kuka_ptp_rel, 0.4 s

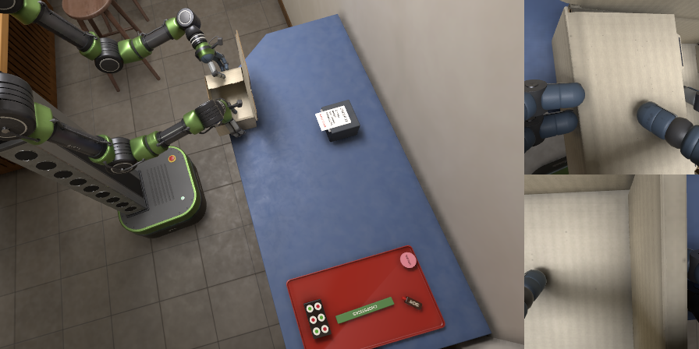R joints -1 8 97 36 -83 89, 592 -157 20, 35 -7 -93, -7 -100 4, 88, tips 0 -59 144, 12 46 146, -12 46 147. L joints -2 14 89 68 -87 74, 612 36 85, 38 -49 -78, -30 -87 39, 37, tips 0 26 130, 12 -26 129, -12 -30 131. Torso joints 665. Base. Camera 568 -820 1137, 3 35 -93, 94 -33 -9

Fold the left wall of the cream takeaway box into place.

R: PTP_REL {A1 0.01, A2 0.16, A3 -0.21, A4 0.01, A5 -0.01, A6 0.00}
R: GRIP(64.7)
R: SET_thumb({thumb_x 0.0, thumb_y -2.2, thumb_z -0.3})
R: SET_index({index_x 0.0, index_y -2.9, index_z -0.1})
R: SET_middle({middle_x 0.0, middle_y -3.3, middle_z 0.3})
L: PTP_REL {A1 -4.16, A2 -2.07, A3 2.43, A4 -10.56, A5 7.55, A6 1.53}
L: GRIP(27.5)
L: SET_thumb({thumb_x 0.0, thumb_y -5.1, thumb_z 0.0})
L: SET_index({index_x 0.0, index_y 5.0, index_z 0.2})
L: SET_middle({middle_x 0.0, middle_y -5.4, middle_z -0.2})
